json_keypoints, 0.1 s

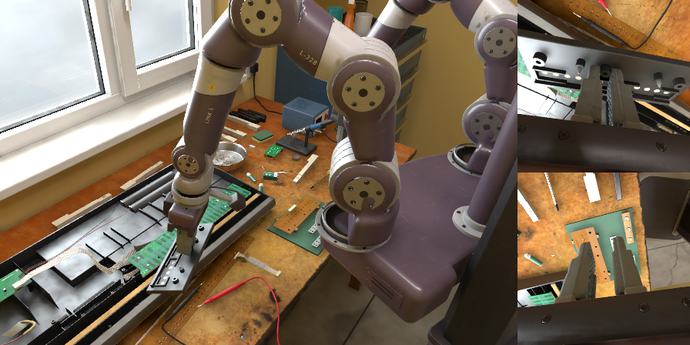R 377 -120 967, -1 0 -100, -96 -27 0, 23. L 285 405 948, 10 9 -99, -69 72 0, 11. Base. Camera -291 644 1553, 67 -48 -57, -56 -83 4
{"right": {"points": [377.3, -120.5, 1087.0, 397.1, -114.6, 966.9, 356.2, -126.1, 967.1]}, "left": {"points": [272.8, 394.2, 1067.0, 273.8, 416.6, 948.1, 295.6, 394.0, 948.1]}, "base": [0.0, 0.0, 0.000]}

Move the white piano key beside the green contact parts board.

{"right": {"points": [377.5, -120.2, 1086.8, 397.4, -114.4, 966.7, 356.5, -126.0, 966.9]}, "left": {"points": [273.0, 394.4, 1067.3, 277.8, 412.8, 948.4, 292.0, 398.1, 948.5]}, "base": [12.9, -49.8, 0.029]}
